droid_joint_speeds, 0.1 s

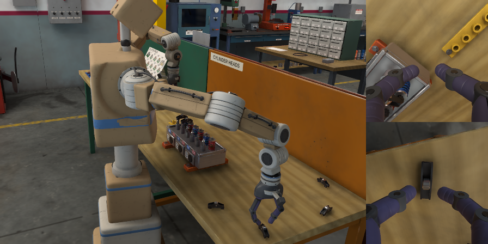R joints 95 53 -125 77 -60 9 -61, 398 -479 49, 0 -1 -100, -100 7 0, 25, tips 0 -21 146, 0 20 146. L joints 129 58 -124 134 -76 14 37, 284 351 201, 0 0 -100, 57 82 0, 18, tips 0 18 146, 0 -17 146. Torso joints 595. Base. Camera -116 -1287 750, 25 90 -37, 97 -26 3

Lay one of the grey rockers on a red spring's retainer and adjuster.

[-0.14, -0.03, 0.01, -0.12, 0.12, 0.04, -0.01, 0.80, 0.000, 0.000, 0.000, 0.000, 0.000, 0.000, 0.00, 0.00, 0.00, 0.00, 0.00, 0.00, 0.00, 0.85, 0.000, 0.000, 0.000, 0.000, 0.000, 0.000, 0.000, 0.000, 0.000, 0.00]
